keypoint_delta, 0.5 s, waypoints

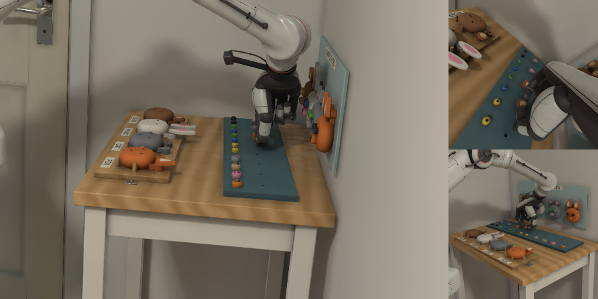R 120 448 1643, 0 100 0, 1 0 100, 10, tips 24 43 155, 25 88 156, 9 61 96, -13 57 86, -30 57 77. Base. Camera 460, 2 28 96, 100 -8 0

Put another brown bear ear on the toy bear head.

R465465533500500505501501486t501504498i501498499m500502496r499502496l499502497 B500500500
